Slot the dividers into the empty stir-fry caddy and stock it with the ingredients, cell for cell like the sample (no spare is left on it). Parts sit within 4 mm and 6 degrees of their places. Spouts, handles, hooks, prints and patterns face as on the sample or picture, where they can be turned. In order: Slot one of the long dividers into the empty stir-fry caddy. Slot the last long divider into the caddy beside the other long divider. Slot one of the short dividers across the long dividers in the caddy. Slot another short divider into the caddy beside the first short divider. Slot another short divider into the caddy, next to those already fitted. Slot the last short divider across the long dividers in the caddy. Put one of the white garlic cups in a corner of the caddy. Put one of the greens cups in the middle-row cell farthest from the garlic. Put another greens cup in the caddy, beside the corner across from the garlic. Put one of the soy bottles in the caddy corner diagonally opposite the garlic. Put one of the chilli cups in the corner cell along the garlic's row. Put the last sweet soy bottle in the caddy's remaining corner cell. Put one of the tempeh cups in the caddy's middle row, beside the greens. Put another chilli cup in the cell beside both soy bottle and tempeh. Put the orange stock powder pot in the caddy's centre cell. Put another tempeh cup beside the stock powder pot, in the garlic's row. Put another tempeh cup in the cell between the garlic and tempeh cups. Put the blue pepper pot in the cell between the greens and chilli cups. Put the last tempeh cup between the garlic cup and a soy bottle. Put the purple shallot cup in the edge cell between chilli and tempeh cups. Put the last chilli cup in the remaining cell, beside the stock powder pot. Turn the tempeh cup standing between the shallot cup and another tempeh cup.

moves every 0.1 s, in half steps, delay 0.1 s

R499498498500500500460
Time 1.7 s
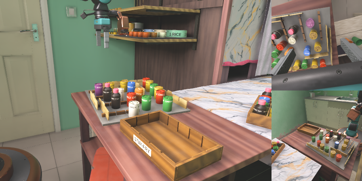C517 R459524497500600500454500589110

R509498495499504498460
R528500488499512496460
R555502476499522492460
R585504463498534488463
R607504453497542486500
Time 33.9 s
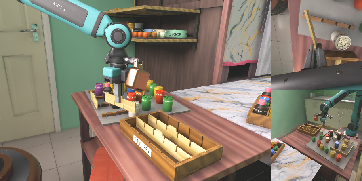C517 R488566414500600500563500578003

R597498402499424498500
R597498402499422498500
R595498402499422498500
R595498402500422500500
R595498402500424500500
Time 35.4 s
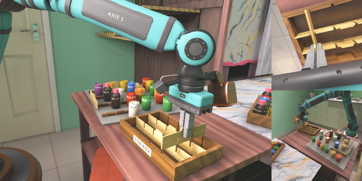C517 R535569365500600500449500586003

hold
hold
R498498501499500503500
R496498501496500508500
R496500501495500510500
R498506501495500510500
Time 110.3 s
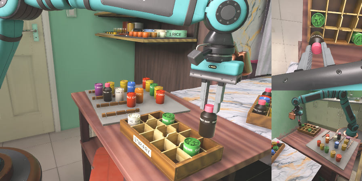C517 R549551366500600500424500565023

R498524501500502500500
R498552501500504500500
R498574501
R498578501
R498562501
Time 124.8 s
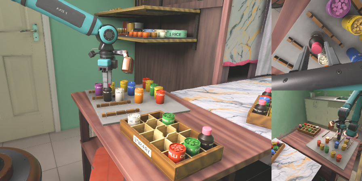C517 R468567469500600500522500598028

hold
R500496500
R500478500500500500495
R499456498
R507418491502504499500
R520394478502510499500
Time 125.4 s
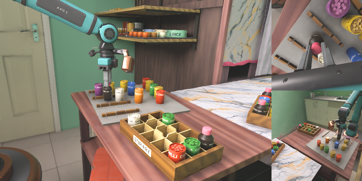C517 R468565469500600500521501598023

R544398450500518500500
R569424426500526500500
R589458404500532500500
R598480395500536500500
R601490392500538500500
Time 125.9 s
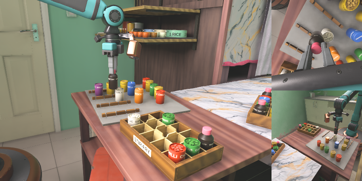C517 R478548459500600501534500594023

R603496389497538499500
R603498389497536499500
R603498389497536499500
R603498389499536498500
R603498391500538500500
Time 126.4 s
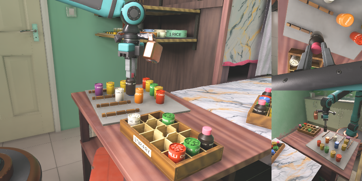C517 R498547437500600501557500582023

R603500391500536500500
R598504395498534501500
R581512412497524499500
R560520436497516499500
R534518464
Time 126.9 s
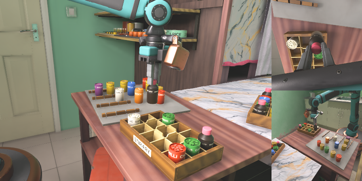C517 R518548415499600501574500567023

R515510484
hold
hold
hold
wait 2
R496496501
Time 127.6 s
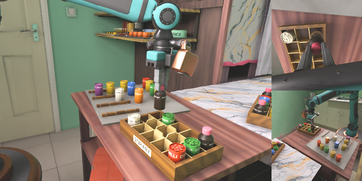C517 R523551410500600500577500564023

R494496502
hold
hold
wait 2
R498524501
R500552500
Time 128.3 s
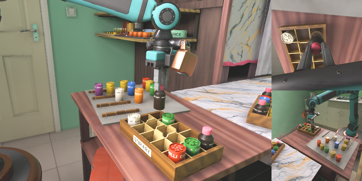C517 R522551411500600500577500564023

R500576500
R500578500
R497564499
R496544499
R496524499
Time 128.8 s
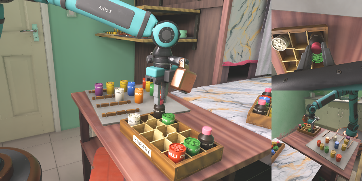C517 R523565410500600500577500564023

R496510501
hold
hold
R498498501502500499514
hold
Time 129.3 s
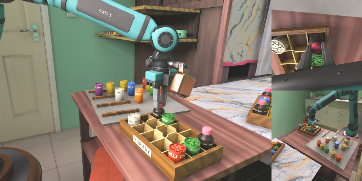C517 R522567410500600500577500564023

hold
hold
R498494501
R498476501
R499456509500502500500
R501442540500506500500
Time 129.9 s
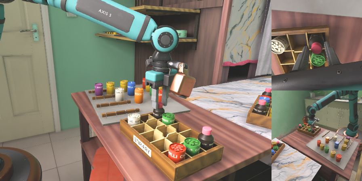C517 R522567410500600501577500564037

R505442579497514499516
R507458614498522501500
R510474635500528500500
R511488643500532500500
R511494645502534499500
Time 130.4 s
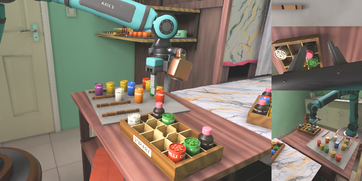C517 R524558425500600500583500556053

R511496645500534500500
R509498645502536499500
R509498645500536500500
R509500645502534499500
R511510643502534499500
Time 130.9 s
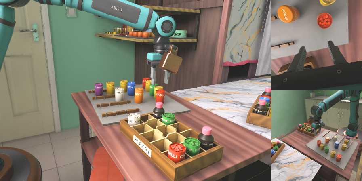C517 R527557454500600500594500534053

R510524635502530499500
R507536604500524500500
R503544569
R501534533
R498518513502502499500
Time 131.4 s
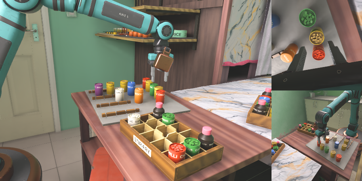C517 R530563478500600499599500516053

hold
hold
hold
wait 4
R499498498
hold
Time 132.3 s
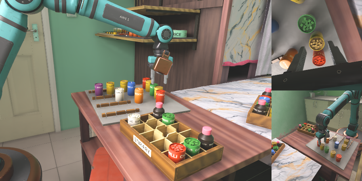C517 R530565480500600500599500515053

hold
hold
hold
R496516501
R496534501
R496542501
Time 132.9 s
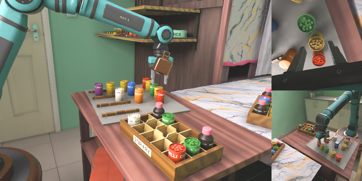C517 R530566480500600500599500515053

R498536501
R498520501
R497512499
hold
hold
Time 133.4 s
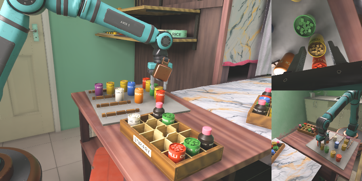C517 R529573480500600500599500515053

hold
R498496501500500500484
hold
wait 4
R498488501
R498472501500500500496
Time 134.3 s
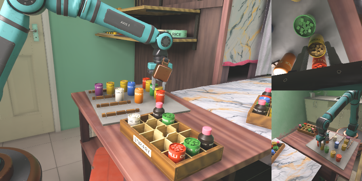C517 R529573480500600500599500515040

R499442498
R498410494500502500500
R499386479500504500500
R498378458500506500500
R500400430500510500500
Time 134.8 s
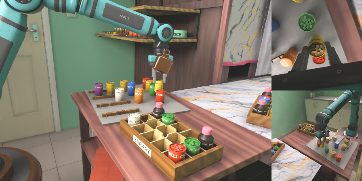C517 R530561479500600500599500514040

R500434400500512500500
R502466376500514500500
R502488363500514500500
R503496359500514500500
R503496359498514501500
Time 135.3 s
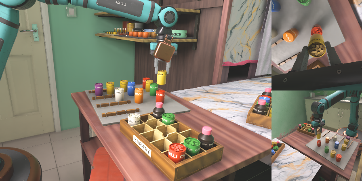C517 R530548460500600501600500506040

R501498360498514501500
R501498361498514501500
R501498361497514499500
R501496361499514498500
R501496360499516498500
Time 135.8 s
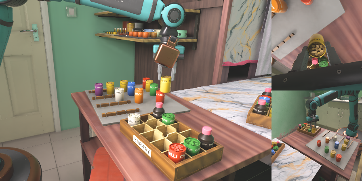C517 R530549431500600501600500496040

R501496360500516500500
R501496360498514501500
R501498361498514501500
R501498361498514501500
R501498361498514501500
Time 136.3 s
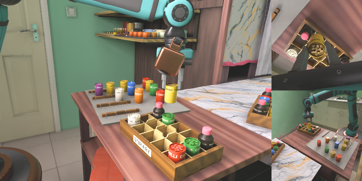C517 R531548403500600501599500486040

R501500361497514499500
R502508363499512498500
R501522383499510498500
R498536418
R499536456498504501500
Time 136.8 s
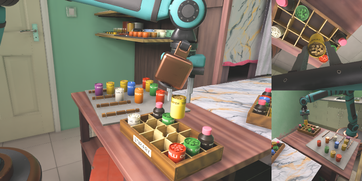C517 R531550376500600501597500477040

R498524482
hold
R497500499
hold
hold
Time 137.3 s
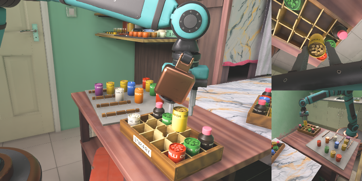C517 R531555370500600500597500476040

hold
hold
R497496503
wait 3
R498496501
hold
hold
R497528499
R497560499
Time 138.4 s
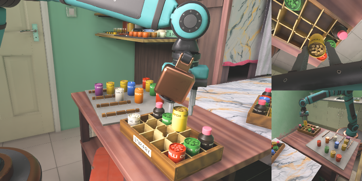C517 R531555370500600500597500476040

R497586499
R498590501
R498570501
R496548501
R496526501
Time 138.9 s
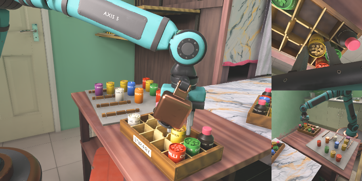C517 R531571370500600500597500476040

R498512501
hold
hold
hold
R498498501500500500514
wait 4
